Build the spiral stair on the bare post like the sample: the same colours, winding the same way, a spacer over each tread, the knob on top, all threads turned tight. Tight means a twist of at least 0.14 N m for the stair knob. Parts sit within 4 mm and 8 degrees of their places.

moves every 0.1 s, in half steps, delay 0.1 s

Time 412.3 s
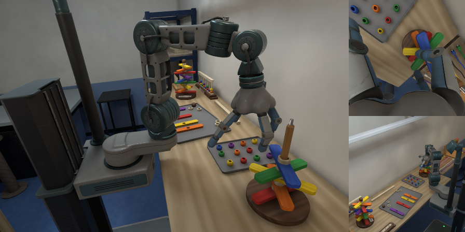C525 R547573372508599494514493401148t500374636i541500658m500541658r374500636e480500412

R449504598508486511500
R454514602504484506500
R457518606501484503500
R457518606502482501500
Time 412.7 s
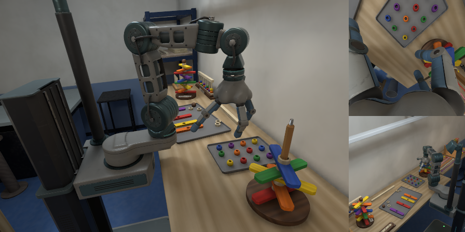C525 R536573391500600500524500403148t500374636i541500658m500541658r374500636e470501419

R458518602502482501500
R461520601502484501500
R460520603502484501500
R460518603502482501500
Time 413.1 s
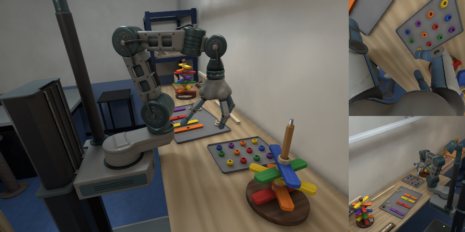C525 R528577413500600500535500406148t500374636i541500658m500541658r374500636e457503427

R460518603500482500500
R460518603500482500500
R460518603502482501500
R459518600502484501500
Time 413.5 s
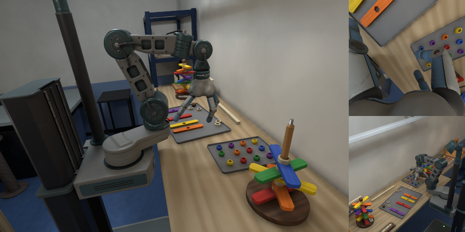C525 R519580435500600499547499412148t500374636i541500658m500541658r374500636e448504429

R461518601502484501500
R460518603502482501500
R460518603502482501500
R461518601502482501500
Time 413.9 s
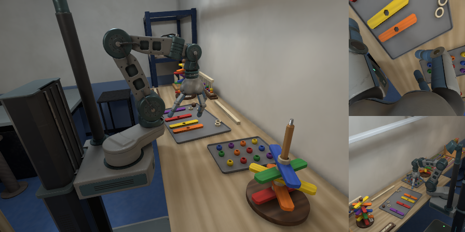C525 R511584456500600499557500418148t500374636i541500658m500541658r374500636e445503430

R461518601502484501500
R462518604503484499500
R462518604503482499500
R463518602503482499500
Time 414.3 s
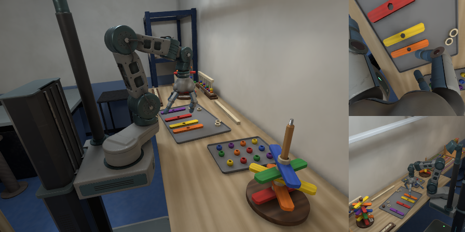C525 R502588477500600499566500425148t500374636i541500658m500541658r374500636e448501436

R463518602502482501500
R463518602502482501500
R463518602502484501500
R465518603503484499500
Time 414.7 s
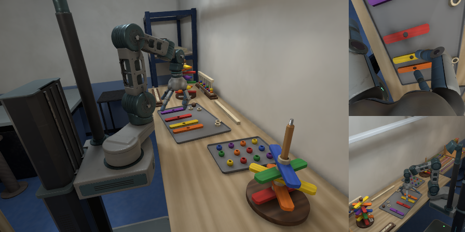C525 R494592499500600499576500435148t500374636i541500658m500541658r374500636e453500447

R465518603503482499500
R463518602503482499500
R464518600502484501500
R466518599502484501500
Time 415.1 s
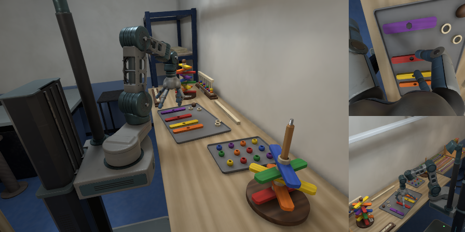C525 R486596520500600500583500444148t500374636i541500658m500541658r374500636e456503461

R472528582503486499500
R480544557503490499500
R491546529
R499538511502498501500
